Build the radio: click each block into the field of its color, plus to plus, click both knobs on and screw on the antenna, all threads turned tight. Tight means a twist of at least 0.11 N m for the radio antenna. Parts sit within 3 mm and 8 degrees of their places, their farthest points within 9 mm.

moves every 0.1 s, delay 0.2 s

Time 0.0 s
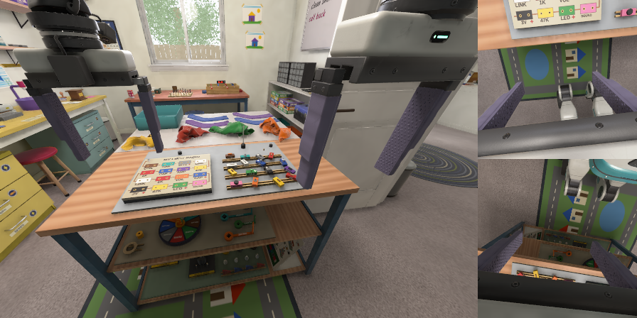C532 R539540297500600500403500477128e605489266 L440544320500600500597500524128e410490252

hold
B500500505
B500500517
B500500533
R499500500 L498500500 B500500548
B500500559
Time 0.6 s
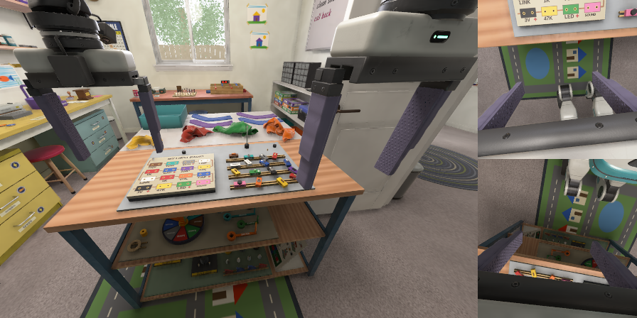C533 R539540297500600500403500477128e605489266 L440544320500600500597500524128e410490252

R499500500 L499500499 B500500566
B500500568
B500500565
B500500557
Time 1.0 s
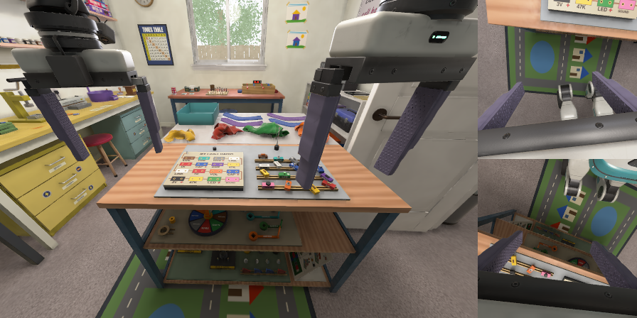C533 R538540297500600500403500477128e605489266 L439544320500600500597500524128e409490252

B500500546
B500500532
L501500500 B500500515
R501500500 L502500501 B504500504
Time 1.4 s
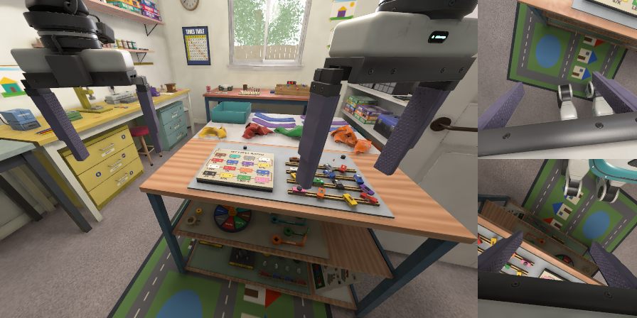C532 R538540297500600500403500477128e605489266 L439544320500600500597500524128e409490252

B515500502
B528500506
B541500511
B550501514
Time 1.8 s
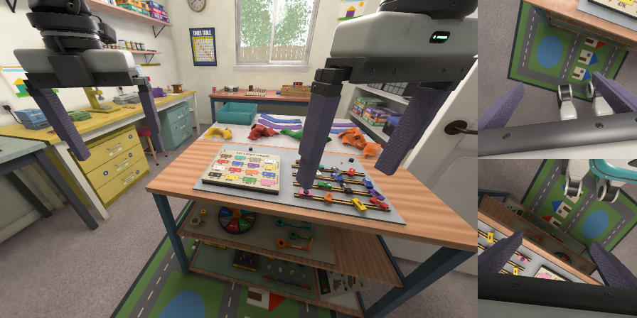C532 R538540297500600501403500477128e605489267 L440544320500600501597500524128e410490253

B557501515
B560501515
B561501516
B558501515
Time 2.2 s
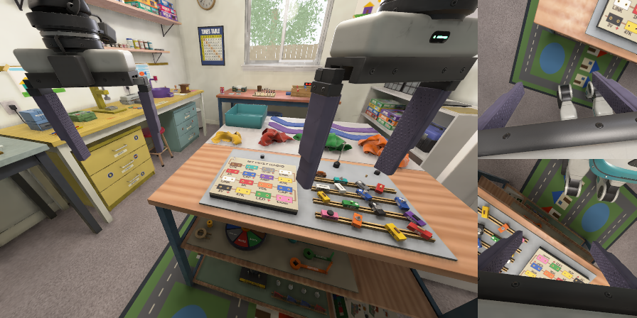C532 R539540297500600500403500477128e605489266 L440544320500600500597500524128e410490252

B553501514
B544500512
B533500509
B521500505
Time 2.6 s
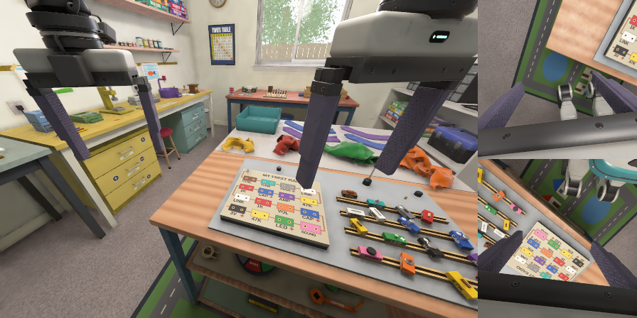C533 R539540297500600500403500477128e605489266 L440544320500600500597500524128e410489252

hold
hold
hold
hold
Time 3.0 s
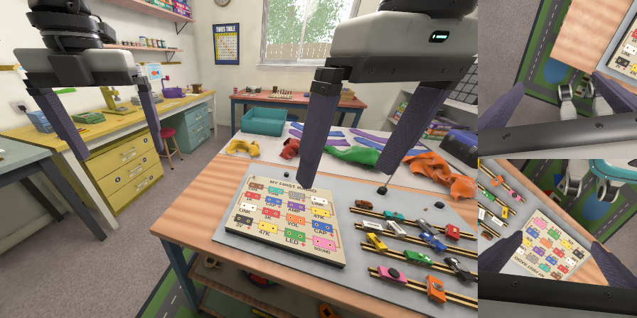C533 R539540297500600500403500477128e605489266 L440544320500600500597500524128e410490252

hold
hold
hold
R503500502500501500460
R508500504500503500460
